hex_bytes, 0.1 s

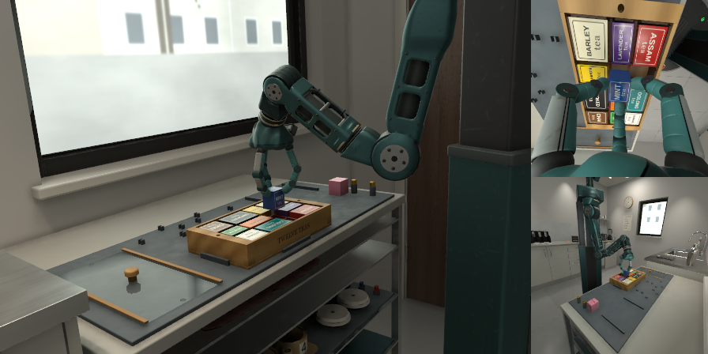R 2 263 1026, -1 100 0, 42 0 -91, 36, tips 0 -26 152, 23 13 152, -23 13 151. Base. Camera 381, -1 22 97, 100 6 0

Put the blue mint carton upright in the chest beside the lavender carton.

80280380D80C80C804DB0800800800800800800800800800800800800
